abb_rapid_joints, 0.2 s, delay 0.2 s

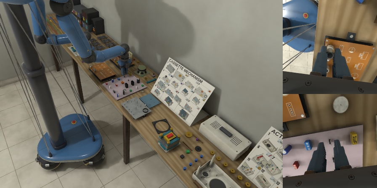R joints -11 12 73 1 -86 100, 498 -134 46, 0 1 -100, 100 2 0, 21. L joints -19 -16 109 -1 -93 -71, 323 136 75, 0 1 -100, 100 1 0, 17. Torso joints 845. Base. Camera -253 -1360 1068, 46 60 -65, 82 -58 4
T_ROB_R: MoveAbsJ [-10.7,12.2,73.4,0.6,-85.8,99.6], vmax, fine, tool0;
T_ROB_R: g_MoveTo 20.7;
T_ROB_L: MoveAbsJ [-18.7,-15.8,108.9,-0.5,-93.3,-70.8], vmax, fine, tool0;
T_ROB_L: g_MoveTo 16.6;
Set_torso [845.0];
Set_base [0.0,0.0,0.0];

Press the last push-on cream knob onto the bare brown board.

T_ROB_R: MoveAbsJ [-10.7,12.2,73.5,0.6,-85.8,99.7], vmax, fine, tool0;
T_ROB_L: MoveAbsJ [-26.7,-12.3,103.4,0.0,-91.3,-62.8], vmax, fine, tool0;
T_ROB_L: g_MoveTo 0.4;
